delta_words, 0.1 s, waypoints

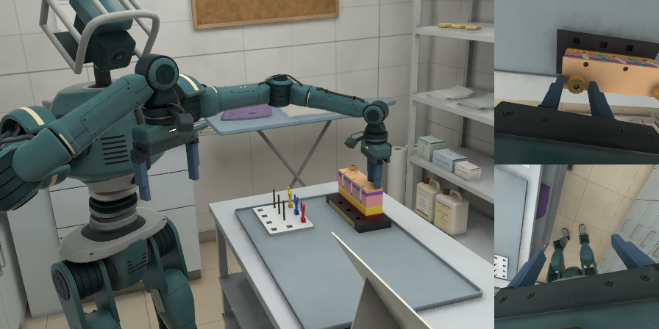R -167 344 898, 0 100 0, -65 0 -76, 110. L 344 578 1431, -1 100 1, -14 -1 99, 40. Base. Camera 1573, -2 33 94, 100 6 0

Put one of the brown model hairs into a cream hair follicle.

R down 1 L left 29 up 27 away 12 tipaway 0 B500500500
